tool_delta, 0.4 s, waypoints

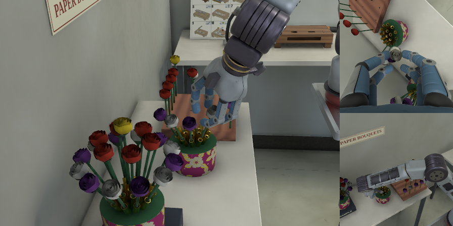R 64 396 747, -32 86 39, 45 50 -74, 23, tips 18 -20 147, 18 19 147, -18 17 146, -18 -16 146. Camera 575, -2 47 88, 100 5 0

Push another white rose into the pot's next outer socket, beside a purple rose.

R500500511501500500497t500501500i500498500m500501500r500498500
